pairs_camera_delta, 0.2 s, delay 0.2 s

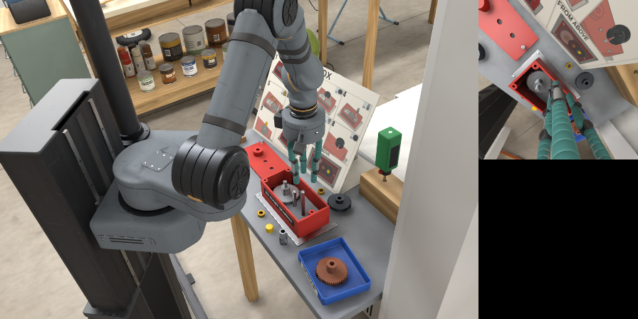R 170 40 1098, 11 76 64, 87 -39 31, 36. Base. Camera 1722, -11 -76 -64

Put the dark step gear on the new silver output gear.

position x=+83 y=+26 z=-8 rotation rx=+0.1 ry=+0.9 rz=+0.7 | base forward=+0 left=+0 turn_left=+0.0
